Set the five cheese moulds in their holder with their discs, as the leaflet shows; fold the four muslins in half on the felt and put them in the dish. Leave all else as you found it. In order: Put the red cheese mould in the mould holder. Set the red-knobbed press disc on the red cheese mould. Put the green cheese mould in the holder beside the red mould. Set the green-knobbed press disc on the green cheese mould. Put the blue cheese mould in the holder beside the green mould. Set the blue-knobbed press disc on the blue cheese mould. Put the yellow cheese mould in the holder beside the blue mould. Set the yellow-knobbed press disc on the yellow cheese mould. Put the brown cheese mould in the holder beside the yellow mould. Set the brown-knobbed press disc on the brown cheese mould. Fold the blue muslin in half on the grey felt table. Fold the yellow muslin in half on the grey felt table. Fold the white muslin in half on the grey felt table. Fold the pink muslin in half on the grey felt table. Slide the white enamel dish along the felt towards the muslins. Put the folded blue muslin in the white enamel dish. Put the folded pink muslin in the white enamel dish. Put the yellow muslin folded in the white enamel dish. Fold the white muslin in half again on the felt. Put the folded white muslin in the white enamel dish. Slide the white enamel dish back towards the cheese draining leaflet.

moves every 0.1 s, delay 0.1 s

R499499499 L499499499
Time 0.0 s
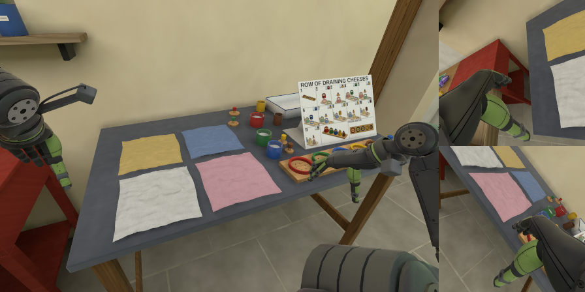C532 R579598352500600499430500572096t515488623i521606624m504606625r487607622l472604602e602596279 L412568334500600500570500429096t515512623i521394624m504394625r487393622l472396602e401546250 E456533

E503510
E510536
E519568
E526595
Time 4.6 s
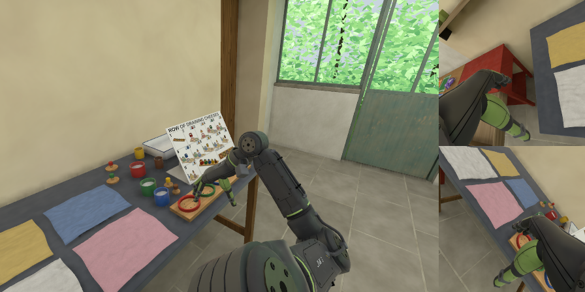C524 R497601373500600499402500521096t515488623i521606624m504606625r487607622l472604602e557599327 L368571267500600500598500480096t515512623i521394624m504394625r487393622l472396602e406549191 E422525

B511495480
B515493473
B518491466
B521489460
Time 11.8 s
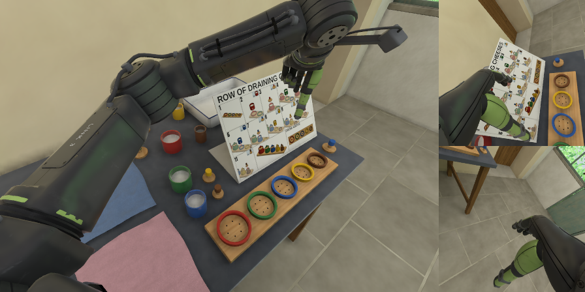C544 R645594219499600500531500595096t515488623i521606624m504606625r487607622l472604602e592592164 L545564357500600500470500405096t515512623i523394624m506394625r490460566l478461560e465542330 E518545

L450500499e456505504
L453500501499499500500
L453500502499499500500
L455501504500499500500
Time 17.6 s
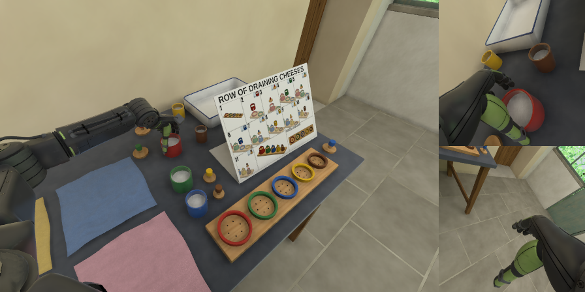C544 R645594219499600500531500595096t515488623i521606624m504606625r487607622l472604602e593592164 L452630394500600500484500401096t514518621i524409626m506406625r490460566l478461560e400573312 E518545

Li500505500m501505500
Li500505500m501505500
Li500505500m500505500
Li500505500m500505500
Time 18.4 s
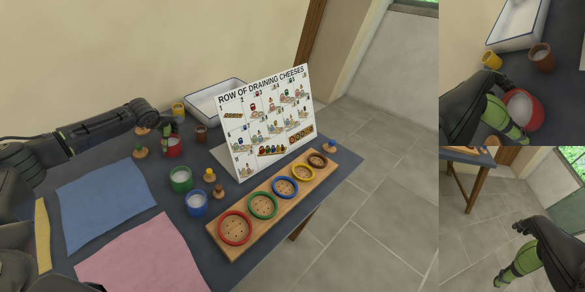C544 R645594219499600500531500595096t515488623i521606624m504606625r487607622l472604602e593592164 L452630394500600500484500401083t515518621i524421625m506418625r490460566l478461560e400573312 E518545

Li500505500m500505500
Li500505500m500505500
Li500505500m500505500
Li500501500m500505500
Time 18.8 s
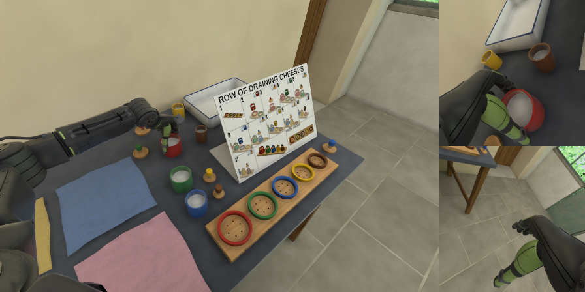C544 R645594219499600500531500595096t515488623i521606624m504606625r487607622l472604602e593592164 L452630394500600500484500401077t515518621i524427626m506424625r490460566l478461560e400573312 E518545

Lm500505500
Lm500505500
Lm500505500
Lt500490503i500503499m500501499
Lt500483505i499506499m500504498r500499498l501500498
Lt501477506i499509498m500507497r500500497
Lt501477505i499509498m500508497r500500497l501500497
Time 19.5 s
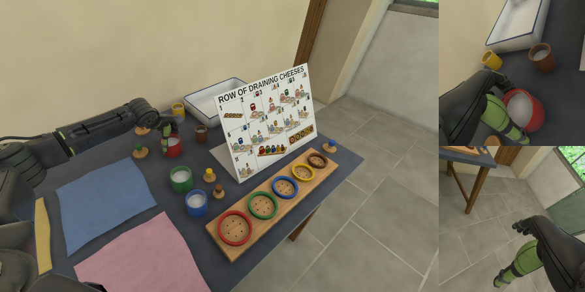C544 R645594219499600500531500595096t515488623i521606624m504606625r487607622l472604602e593592164 L452630394500600500484500401073t514516621i524427625m506429625r490460566l478461559e400573311 E518545

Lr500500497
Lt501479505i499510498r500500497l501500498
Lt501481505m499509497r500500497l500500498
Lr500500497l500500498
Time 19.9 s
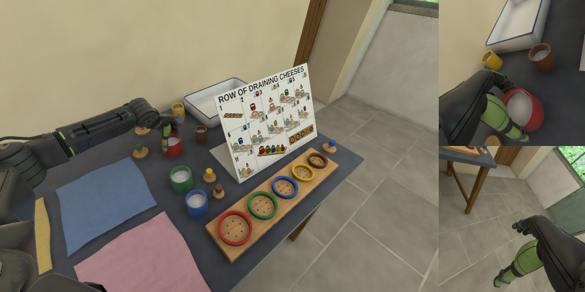C544 R645594219499600500531500595096t515488623i521606624m504606625r487607622l472604602e593592164 L452630394500600500484500401071t515514622i524427625m507429625r490460561l479461556e400573311 E518545

hold
L500500501r500499497l500499498
L500491501e498493501
L500480501
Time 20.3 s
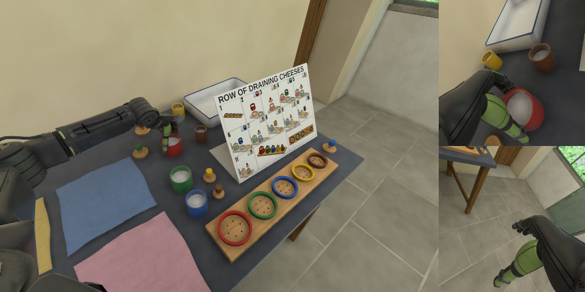C544 R645594219499600500531500595096t515488623i521606624m504606625r487607622l472604602e593592164 L452629394500600500484500401073t514515622i524426625m506428625r490460558l479460553e400573311 E518545

L500468500t501481505r500499499l500499498
L501462496
L508463486
L516470474t499482505r499499499
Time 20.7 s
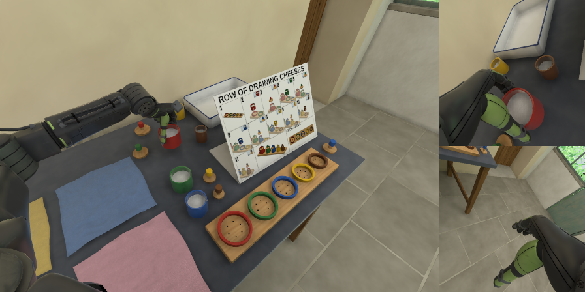C544 R645594219499600500531500595096t515488623i521606624m504606625r487607622l472604602e593592164 L453616392500600501484501401072t515514622i524426626m506428625r490459557l478459551e398568311 E518545

L522478465
L525485461
L525492462
L524497463499500500500
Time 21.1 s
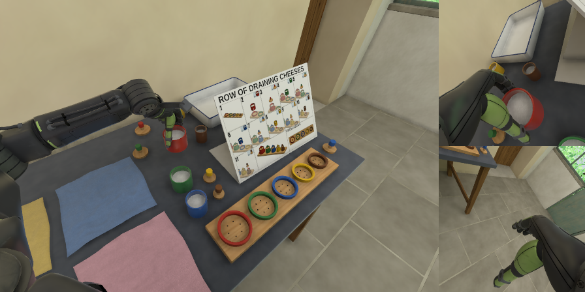C544 R645594219499600500531500595096t515488623i521606624m504606625r487607622l472604602e593592164 L463608378500600501484501401073t514515622i524426626m506428625r490458556l478459551e396566310 E518545

L525499464e505502504
L526500465e506501506
L526499465
L526499464
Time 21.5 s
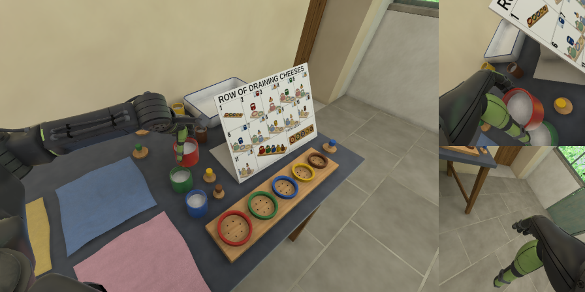C544 R645594219499600500531500595096t515488623i521606624m504606625r487607622l472604602e593592164 L474608362500600501484501401073t514514622i524426626m506428625r490458556l478459551e397566311 E518545

L527499464
L527499463
L526499464
L526500464
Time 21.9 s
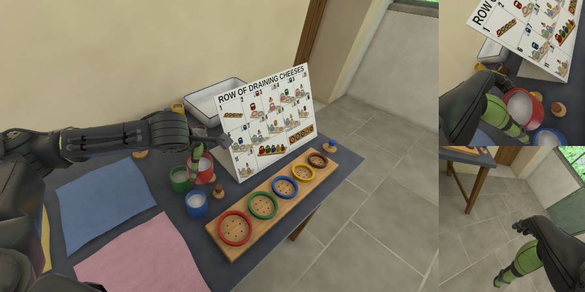C544 R645594219499600500531500595096t515488623i521606624m504606625r487607622l472604602e593592164 L486607346500600501484501401073t514515622i524426626m506428625r490458556l478459551e404570316 E518545

L525500465
L525500465e534508515
L524502466e537506514
L523506467e537499514
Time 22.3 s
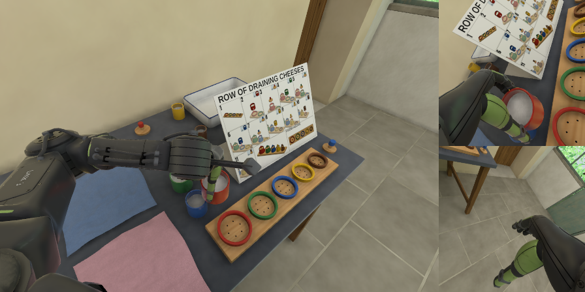C544 R645594219499600500531500595096t515488623i521606624m504606625r487607622l472604602e593592164 L497608331500600501484501401073t514514622i524426626m506428625r490458556l478459551e418575322 E518545

L522513468e536493514
L520519469499500500500e537490512
L515518475e531492509
L511513482t500483505r500499499e525494506
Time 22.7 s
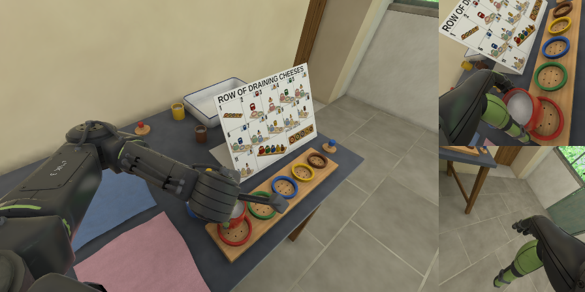C544 R645594219499600500531500595096t515488623i521606624m504606625r487607622l472604602e593592164 L507615317500600501484501401073t514515622i524426626m506428625r490458556l478459551e434573328 E518545

L505507491e514498502
Le504497501
L499499500
hold
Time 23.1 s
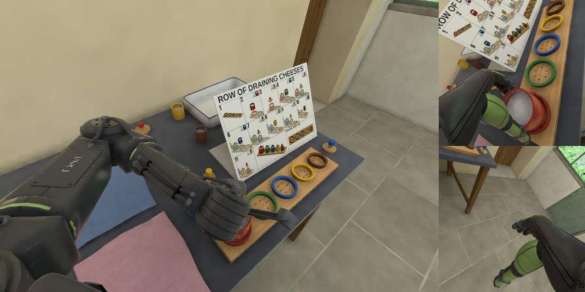C544 R645594219499600500531500595096t515488623i521606624m504606625r487607622l472604602e593592164 L509618314500600500484500401073t514515622i524426626m506428625r490457556l478459551e440571329 E518545

hold
hold
L499500501
L500502502e501495501
L500504502e502492502
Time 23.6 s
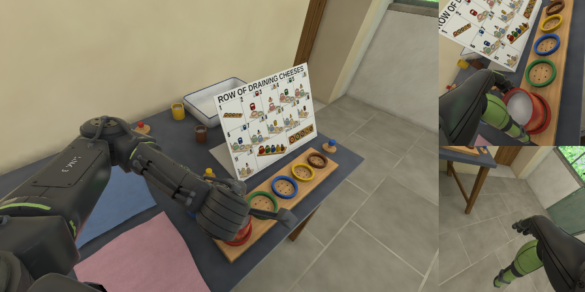C544 R645594219499600500531500595096t515488623i521606624m504606625r487607622l472604602e593592164 L509618314500600500484500401072t514514622i524426626m506428625r490457556l478459551e440571329 E518545

L500505501e502494502
L499507501e500498501
L499507501
L499506500t500484504m500509498
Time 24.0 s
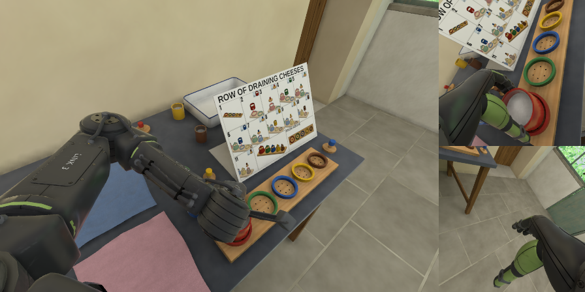C544 R645594219499600500531500595096t515488623i521606624m504606625r487607622l472604602e593592164 L509621314500600500484500401072t514514622i524426626m506428625r490457556l478459551e440569330 E518545

L499506500
L499505500
L499504500
hold
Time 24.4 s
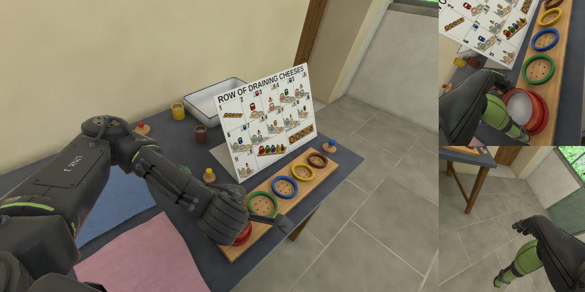C544 R645594219499600500531500595096t515488623i521606624m504606625r487607622l472604602e593592164 L509624314500600500484500401072t514514622i524426626m506428626r490457556l478459551e440571330 E518545

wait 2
Lt499511495i500492501m501494501
Lt498513494m501493502
Li499492500m501492501
Lt499509495i499492500m500493501
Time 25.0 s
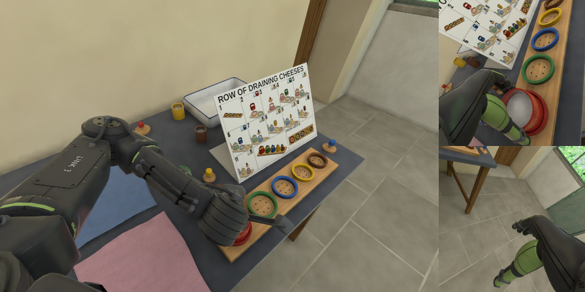C544 R645594219499600500531500595096t515488623i521606624m504606625r487607622l472604602e593592164 L509624314500600500484500401083t513521619i524422626m507424627r490457556l478459551e440571330 E518545

L499500501t500503498i498492500m498495500
Lt499500500i499492500m498495499
Lt500497502i499493499m498496499
Lt500497502i499495499m499496499
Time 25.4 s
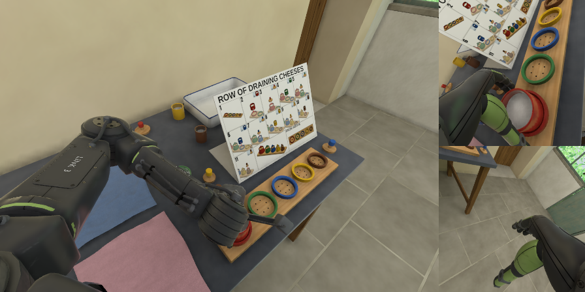C544 R645594219499600500531500595096t515488623i521606624m504606625r487607622l472604602e593592164 L509624314500600500484500401096t512528616i522412626m505417627r490457556l478459551e440571330 E518545

Lm499495499
Lm499495499
Lm500495499
Lm500495500
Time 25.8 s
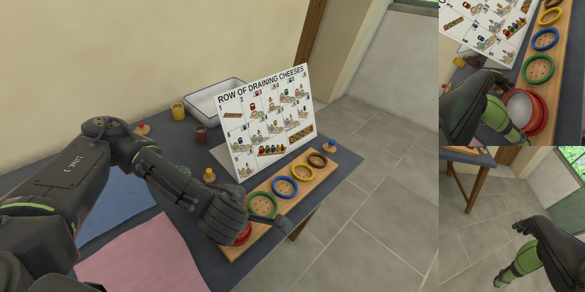C544 R645594219499600500531500595096t515488623i521606624m504606625r487607622l472604602e593592164 L509624314500600500484500401096t512523619i521407625m504411626r490457556l478459551e440571330 E518545

L499498500m500497500
L499489500
L499479500e504481505
L499474500e505470507
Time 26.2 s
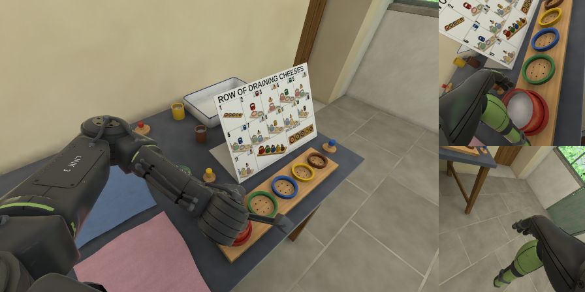C544 R645594219499600500531500595096t515488623i521606624m504606625r487607622l472604602e593592164 L509623314500600500484500401096t512524618i521407625m504407626r490457556l478459551e440570330 E518545

L499475500e506470505
L499484500e505481502
hold
hold
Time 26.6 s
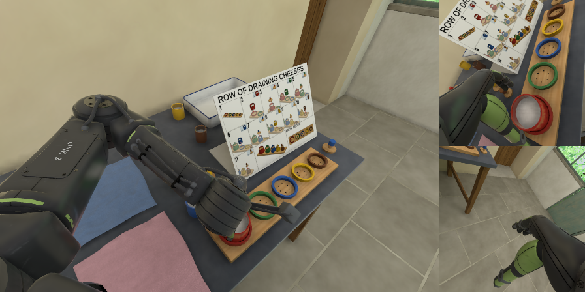C544 R645594219499600500531500595096t515488623i521606624m504606625r487607622l472604602e593592164 L509613314500600500484500401096t512524618i521407625m504407626r490457556l478459551e442559332 E518545

hold
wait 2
L499500502
hold
L499500501
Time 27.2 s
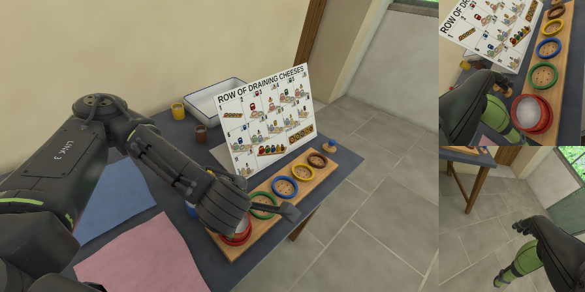C544 R645594219499600500531500595096t515488623i521606624m504606625r487607622l472604602e593592164 L509613314500600500484500401096t512524618i521407625m504407626r490457556l478459551e441559332 E518545

hold
hold
L493496507t503476507i503512500m502511500r500503510l501502509
L485491515500499500500
L475487524500498500500i502511500m502512500
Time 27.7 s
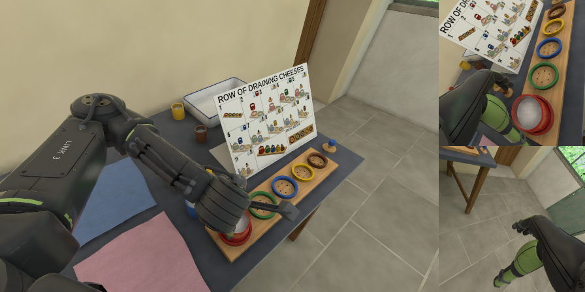C544 R645594219499600500531500595096t515488623i521606624m504606625r487607622l472604602e592592164 L508613315500600500484500401096t513521619i522409625m504409626r490458558l478459553e439559332 E518545

L469485530500498500500t501488501m501505500
L467488533500498500500t500493499m500503500
L467493534500498500500t500492499e452488482
L468496535500497500500t500491500
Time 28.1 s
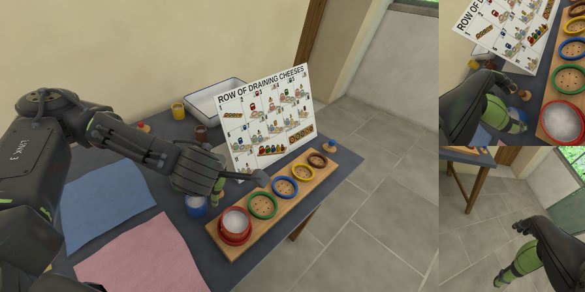C544 R645594219499600500531500595096t515488623i521606624m504606625r487607622l472604602e593592164 L496607327500600500487500401062t515497625i524420625m506420626r490460566l479461560e420554327 E518545

L468498535500497500500t500501500i500501500m500501500
L468500536500497500500t500495500i500504500m500504499r500500499l500500499
L467500537501496500500i500501500m500500499r500500501l500501500
L467500537501496500500t500496500i500499500m500499500
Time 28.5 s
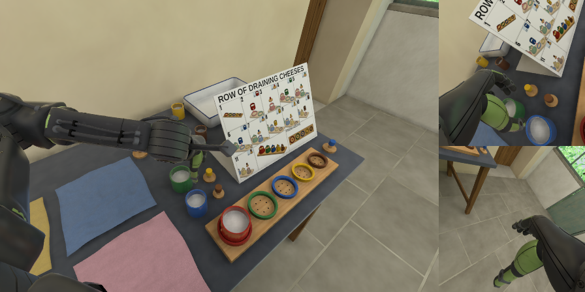C544 R645594219499600500531500595096t515488623i521606624m504606625r487607622l472604602e593592164 L482607342500600500491500400055t515492625i524422626m506422625r490460566l479461560e403552318 E518545

L468501537500497500500i500499500m500499500r500500501l501500500
L468501538500497500500t500498500i500499500m500499501e482498485
L468500538500497500500e487497488
L468500538501496500500e490499490
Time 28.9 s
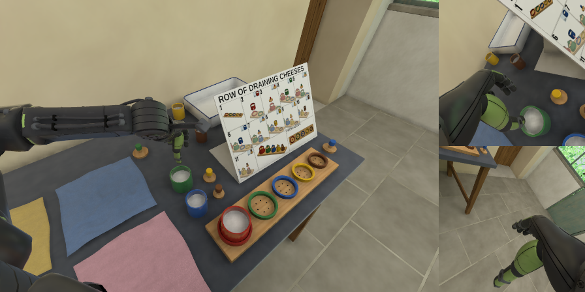C544 R645594219499600500531500595096t515488623i521606624m504606625r487607622l472604602e593592164 L469607358500600500496500400052t515488625i524421625m506421625r490460566l479461560e394552311 E518545

L468501537501496500500e492499493
L468501537500497500500
L468501537500497500500
L469501537501496500500
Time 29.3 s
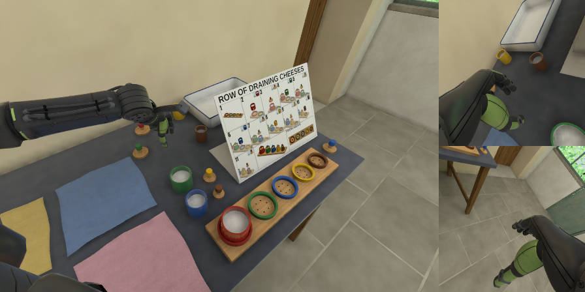C544 R645594219499600500531500595096t515488623i521606624m504606625r487607622l472604602e593592164 L455608375500600500501500400051t515486625i524421625m506420626r490460566l479461560e391551307 E518545

L470502537501496500500
L470502537500497500500
L469501536500497500500
L469501535501497500500
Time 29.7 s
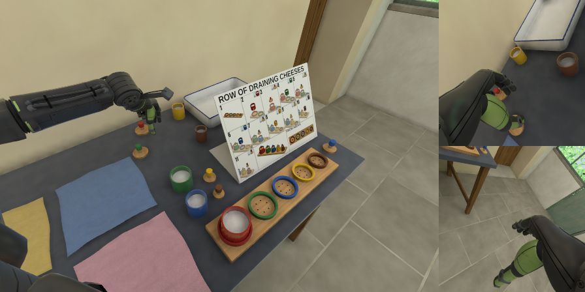C544 R645594219499600500531500595096t515488623i521606624m504606625r487607622l472604602e593592164 L441609390500600499506499400051t515486625i524421625m506420626r490460566l479461560e392552309 E518545

L470503534501497500500e510500510
L469508533e512500511
L470512534
L470518533
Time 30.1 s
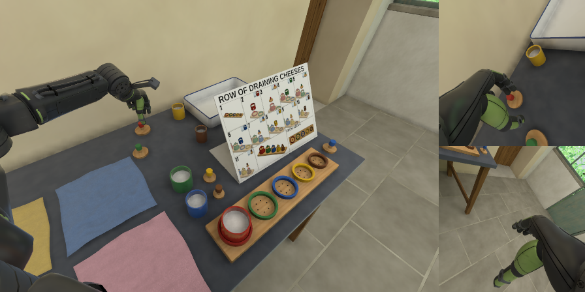C544 R645594219499600500531500595096t515488623i521606624m504606625r487607622l472604602e593592164 L428610405500600499510499401051t515486625i524421625m506420626r490460566l479461560e397552313 E518545

L471522531
L477520525
L484514518
L491507509
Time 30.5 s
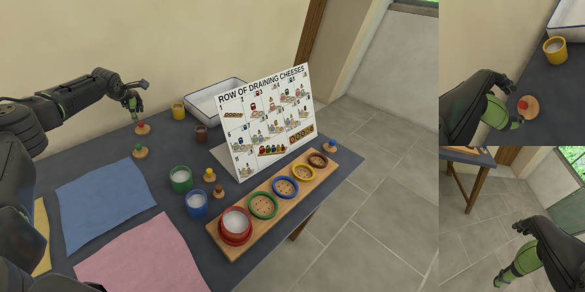C544 R645593219499600500531500595096t515488623i521606624m504606625r487607622l472604602e593592164 L416619418501600499510499401051t515486625i524421625m506420626r490460566l479461560e407558320 E518545

hold
hold
hold
hold
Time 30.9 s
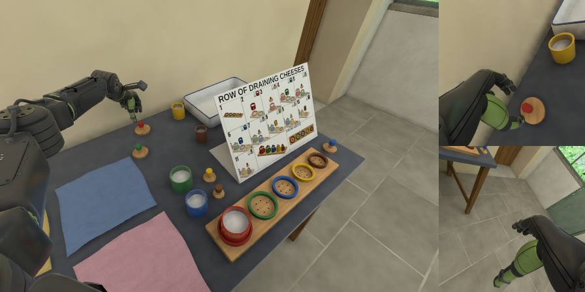C544 R645594219499600500531500595096t515488623i521606624m504606625r487607622l472604602e593592164 L413621420500600500510500401051t515486625i524421625m506420626r490460566l479461560e411560322 E518545

hold
L501499499
hold
hold
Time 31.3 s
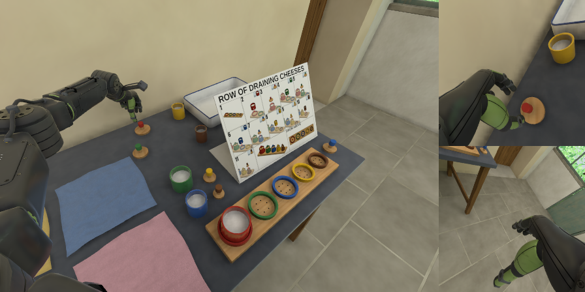C544 R645594219499600500531500595096t515488623i521606624m504606625r487607622l472604602e593592164 L414621420500600500510500401051t515486625i524421625m506420626r490460566l479461560e410559322 E518545

L500499499
hold
hold
L501502498
L503506496
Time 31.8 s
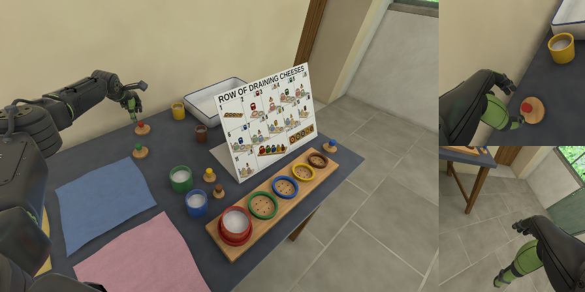C544 R645593219499600500531500595096t515488623i521606624m504606625r487607622l472604602e593592164 L414620420500600500510500401051t515486625i524421625m506420626r490460566l479461560e410559322 E518545

L504511495
L503514495
L502515497
L500515499
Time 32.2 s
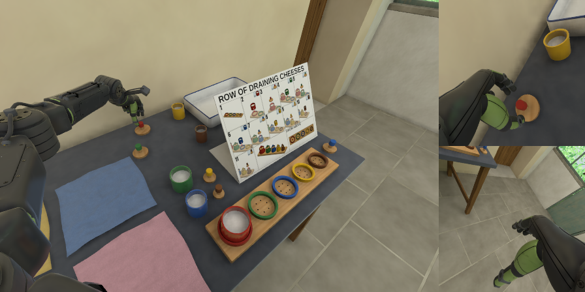C544 R645594219499600500531500595096t515488623i521606624m504606625r487607622l472604602e593592164 L415625418500600500510500401051t515486625i524421625m506420626r490460566l479461560e409561321 E518545

L500513500
L500510500
hold
hold
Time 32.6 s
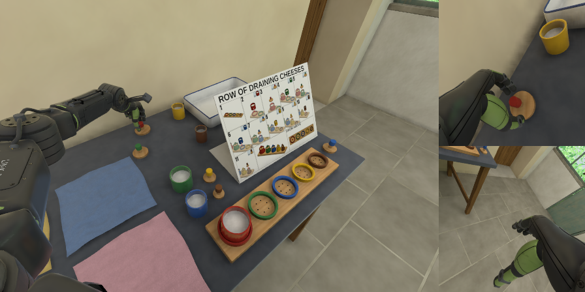C544 R645593219499600500531500595096t515488623i521606624m504606625r487607622l472604602e593592164 L415631418500600500510500401051t515486625i524421625m506420626r490460566l479461560e410564321 E518545

hold
Lt500488500i500512500m500513500
hold
Lt500488500i500513500m500513499
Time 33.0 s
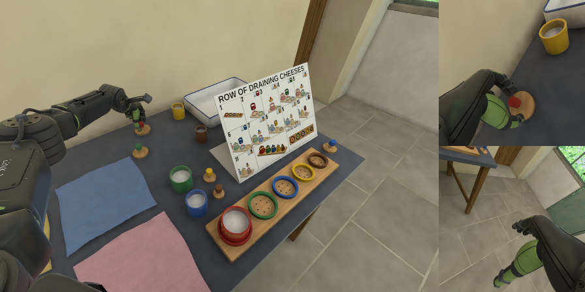C544 R645594219499600500531500595096t515488623i521606624m504606625r487607622l472604602e593592164 L415631418500600500510500401039t515481625i524427626m506427626r490460566l479461560e410564321 E518545

Lt500490500m500507499
Lt500496500i500506500m500506500
Lt500496500
Lt500497499i499503499m500502499r500500499
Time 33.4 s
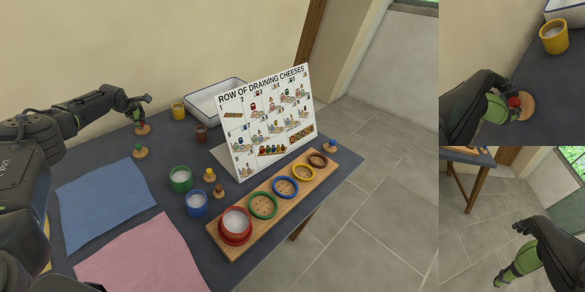C544 R645594219499600500531500595096t515488623i521606624m504606625r487607622l472604602e593592164 L415631418500600500510500401019t515471625i524437626m506437626r490460566l479461560e410564321 E518545

L500500499t500493497i499504498m500502498r500499498l500500498
Lt501490497i499504499m500503498r500500497l500500497
Li499505499r500500497
Lt501491498m500504499r500500497l501500497
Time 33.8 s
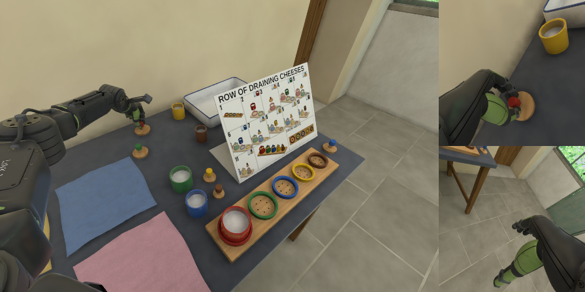C544 R645594219499600500531500595096t515488623i521606624m504606625r487607622l472604602e593592164 L415631418500600500510500401016t515469624i524438625m506438625r490460564l479461557e410564321 E518545

Lt501490497i499506498m500505498r500500497
Lr500500497l501499498
L500493500r500500497l500500498
L500483500l500500498
